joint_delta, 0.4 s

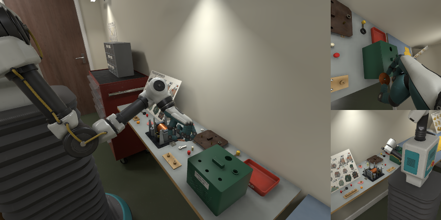R joints 10 15 99 -27 -99 38, 394 -431 959, -31 -22 -92, 59 -81 0, 16, tips 17 25 106, 17 68 108, 6 45 65, -10 41 58, -22 41 52. Torso joints 455. Base. Camera 46 -756 1333, 58 68 -44, 76 -65 -3

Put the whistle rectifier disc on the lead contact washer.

R502495500493499497485t500502499i501496499m500499500r500500500l500500500 B502507504
